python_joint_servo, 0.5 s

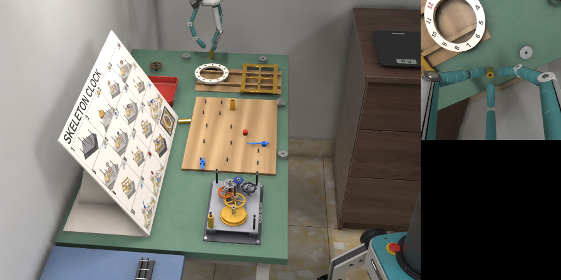R joints 101 70 -107 64 -83 81 -116, 559 -564 54, 0 0 -100, 33 -94 0, 25, tips 0 -19 200, 17 10 200, -16 9 200. Torso joints 303. Base. Camera 770 931 946, -10 -76 -65, -99 15 -2
arm.servo_j([1.760, 1.223, -1.868, 1.125, -1.455, 1.414, -2.017])
arm.gripper.move(0.025)
arm.move_thumb(0.000, -0.019, 0.200)
arm.move_index(0.017, 0.010, 0.200)
arm.move_middle(-0.016, 0.009, 0.200)
torso.move(0.303)
base.move(0.000, 0.000, 0.000)

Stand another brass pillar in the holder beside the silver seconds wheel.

arm.servo_j([1.755, 1.218, -1.869, 1.115, -1.454, 1.417, -2.023])
arm.move_thumb(0.000, -0.018, 0.200)
arm.move_index(0.016, 0.010, 0.200)
arm.move_middle(-0.016, 0.010, 0.200)
